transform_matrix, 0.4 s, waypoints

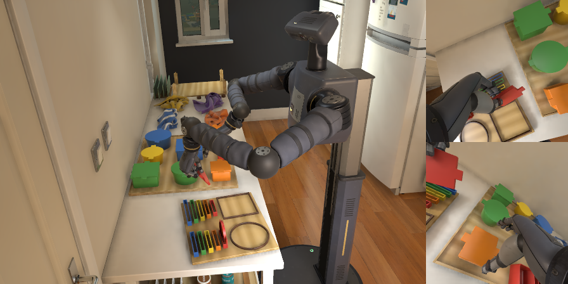R 425 -128 120, 2 7 -100, 99 -10 2, 96, tips 15 -10 123, 21 104 125, 4 104 126, -12 105 122, -28 103 103. L 524 97 176, -54 -26 -80, -82 -8 57, 0, tips 15 -42 124, 23 -54 125, 6 -54 125, -10 -42 56, -22 -41 51. Base. Camera 563 1279 894, -7 -89 -45, -99 11 -5
right matrix: 0.102 0.995 0.023 0.425 0.992 -0.103 0.066 -0.128 0.068 0.017 -0.998 0.120; gripper: 0.096; thumb: 0.015 -0.010 0.123; index: 0.021 0.104 0.125; middle: 0.004 0.104 0.126; ring: -0.012 0.105 0.122; little: -0.028 0.103 0.103
left matrix: 0.210 -0.817 -0.536 0.524 -0.962 -0.075 -0.262 0.097 0.174 0.571 -0.802 0.176; gripper: 0.000; thumb: 0.015 -0.042 0.124; index: 0.023 -0.054 0.125; middle: 0.006 -0.054 0.125; ring: -0.010 -0.042 0.056; little: -0.022 -0.041 0.051
base: 0.000 0.000 0.000

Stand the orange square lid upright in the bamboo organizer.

right matrix: 0.060 0.998 -0.001 0.420 0.998 -0.060 0.001 -0.133 0.001 -0.001 -1.000 0.108; middle: 0.004 0.104 0.125
left matrix: 0.200 -0.821 -0.535 0.518 -0.964 -0.067 -0.258 0.139 0.176 0.567 -0.805 0.127; thumb: 0.022 -0.085 0.097; index: 0.019 -0.033 0.114; middle: 0.004 -0.034 0.113; ring: -0.010 -0.041 0.057; little: -0.021 -0.041 0.052
